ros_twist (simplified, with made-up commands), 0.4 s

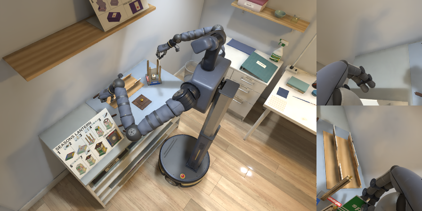R 536 -280 292, 19 4 -98, 69 71 16, 0, tips 14 40 123, 25 51 125, 6 50 125, -10 43 56, -22 42 51. L 561 349 329, 0 0 -100, -91 -42 0, 37, tips 15 -21 125, 24 -73 126, 6 -73 126, -10 -40 66, -21 -39 60. Base. Camera -163 907 1415, 30 -53 -79, -84 -54 4

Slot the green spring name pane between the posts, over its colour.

right_twist: {linear: {x: 0.007, y: -0.006, z: -0.010}, angular: {x: 0.11, y: 0.11, z: 0.00}}
right_gripper: {position: 0.000}
right_thumb: {thumb_x: 0.000, thumb_y: 0.000, thumb_z: 0.000}
right_index: {index_x: 0.002, index_y: 0.005, index_z: 0.003}
right_middle: {middle_x: 0.000, middle_y: 0.000, middle_z: 0.000}
right_ring: {ring_x: 0.000, ring_y: 0.000, ring_z: 0.000}
right_little: {little_x: 0.000, little_y: 0.000, little_z: 0.000}
left_twist: {linear: {x: 0.000, y: 0.000, z: 0.000}, angular: {x: 0.00, y: 0.00, z: 0.00}}
left_gripper: {position: 0.037}
left_thumb: {thumb_x: 0.000, thumb_y: 0.000, thumb_z: 0.000}
left_index: {index_x: 0.000, index_y: 0.000, index_z: 0.000}
left_middle: {middle_x: 0.000, middle_y: 0.000, middle_z: 0.000}
left_ring: {ring_x: 0.000, ring_y: 0.000, ring_z: 0.000}
left_little: {little_x: 0.000, little_y: 0.000, little_z: 0.000}
cmd_vel: {linear: {x: 0.000, y: 0.000}, angular: {z: 0.000}}
